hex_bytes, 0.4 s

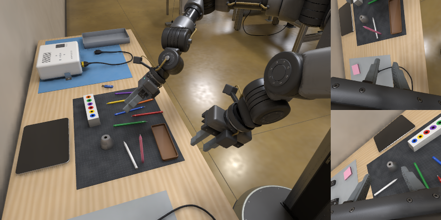R -131 511 639, -72 62 -30, -11 33 94, 72. L 92 461 413, -51 84 21, 85 53 -5, 30. Camera 674, 0 64 77, 100 0 0

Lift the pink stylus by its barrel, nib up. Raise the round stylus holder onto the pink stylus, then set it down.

72084C9BF8368D457458789F7ECAB8AB99B2252BB0
